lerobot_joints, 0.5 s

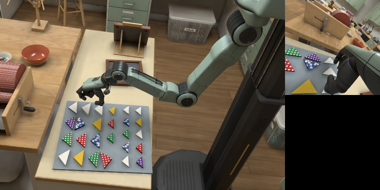R joints -3 15 100 -11 -80 22, 675 16 106, 2 5 -100, 95 -32 0, 28, tips 21 24 128, 22 89 130, 8 52 90, -14 49 79. Torso joints 671. Base. Camera 514 1056 1169, -6 -73 -68, -99 -4 13
{"j1.pos": -3.3, "j2.pos": 15.5, "j3.pos": 99.8, "j4.pos": -11.1, "j5.pos": -79.8, "j6.pos": 21.5, "grip.pos": 24, "thumb_x.pos": 21.5, "thumb_y.pos": 23.7, "thumb_z.pos": 128.5, "index_x.pos": 22.0, "index_y.pos": 88.8, "index_z.pos": 130.2, "middle_x.pos": 7.8, "middle_y.pos": 52.3, "middle_z.pos": 89.9, "ring_x.pos": -13.5, "ring_y.pos": 48.7, "ring_z.pos": 79.3, "t1.pos": 670.8, "forward.pos": 0.0, "left.pos": 0.0, "turn_left.pos": 0.0}

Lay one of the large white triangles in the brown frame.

{"j1.pos": 5.4, "j2.pos": 8.3, "j3.pos": 97.4, "j4.pos": 2.8, "j5.pos": -68.9, "j6.pos": -4.5, "grip.pos": 24, "thumb_x.pos": 21.6, "thumb_y.pos": 23.7, "thumb_z.pos": 128.5, "index_x.pos": 22.0, "index_y.pos": 88.9, "index_z.pos": 130.2, "middle_x.pos": 7.8, "middle_y.pos": 52.3, "middle_z.pos": 90.0, "ring_x.pos": -13.5, "ring_y.pos": 48.7, "ring_z.pos": 79.4, "t1.pos": 670.9, "forward.pos": 0.1, "left.pos": 0.0, "turn_left.pos": 0.0}
